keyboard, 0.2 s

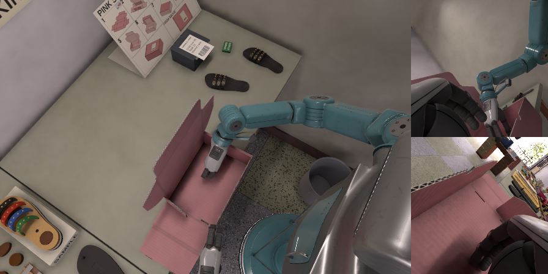R 14 1001 308, -8 100 4, -49 0 -87, 28, tips 16 24 124, 21 66 124, 4 67 124. L 21 882 66, 15 73 66, -3 68 -74, 39, tips 15 -20 124, 21 -74 125, 4 -74 126. Base. Camera 1818, -1 92 39, 100 1 0

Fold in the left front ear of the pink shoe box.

R> x22 index 0 -1 0 L> a1 f18 s3 e2 j4
